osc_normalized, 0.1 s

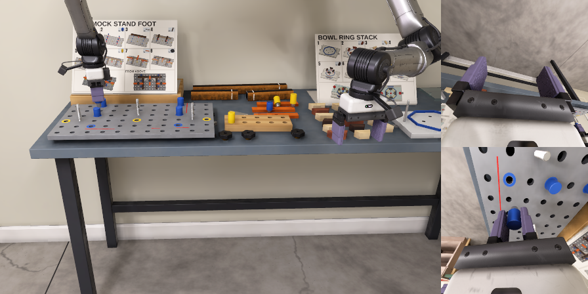R -112 -600 137, 0 0 -100, -99 -11 0, 24. L 446 49 180, 0 0 -100, 0 -100 0, 94. Base. Camera 1278 -462 593, -88 18 -44, 20 98 0

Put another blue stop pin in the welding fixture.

[0.021, -0.065, -0.100, 0.000, 0.000, 0.000, 1.00, 0.000, 0.000, 0.000, 0.000, 0.000, 0.000, -1.00, 0.000, 0.000, 0.000]
